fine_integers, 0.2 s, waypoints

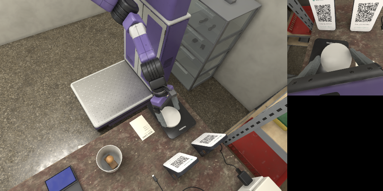R 94 659 85, -16 51 -85, 95 31 0, 101. Camera 445 834 823, -35 -38 -85, -82 57 8
9434,65918,8490,-15594,-21439,-4521,10141

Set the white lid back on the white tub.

14075,65657,10597,-16335,-20804,-4973,9756
